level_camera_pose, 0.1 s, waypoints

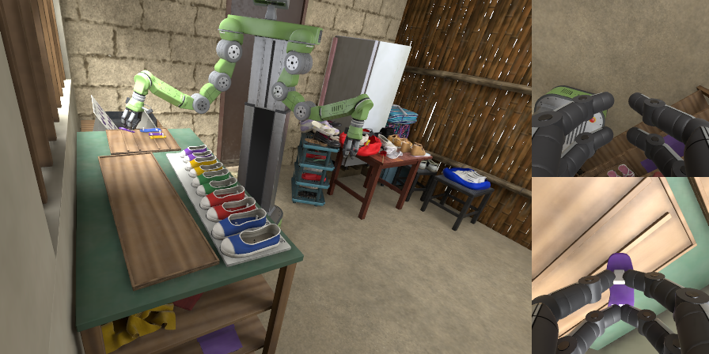R -642 530 1462, -32 94 -12, -13 -17 -98, 5, tips 19 -11 146, 18 10 145, -18 5 145, -18 -5 145. L 482 490 1346, 1 100 0, -10 0 -100, 12, tips 18 15 147, 18 -14 147, -18 -14 147, -18 14 147. Base. Camera 1420, 6 44 89, 99 -13 0
R339632615468594488487483402005t500500500i500500500m500500500r500500500 L621622587501600500490500400012t500500500i500500500m500500500r500500500 B500500500

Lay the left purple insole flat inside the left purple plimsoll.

R351629612474596487494485401000t500514494i500480490m500479489r500521489 L621622587501600500490500400013
